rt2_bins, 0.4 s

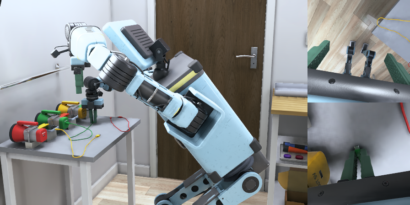R 472 -474 16, 0 -1 -100, -96 26 0, 9. L 491 106 322, 0 0 -100, 0 -100 0, 110. Base. Camera 381 1585 621, -11 -96 -24, -99 12 -1

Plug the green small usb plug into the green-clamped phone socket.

0 126 124 147 126 128 169 255 128 128 128 128 128 128 0 128 128 128
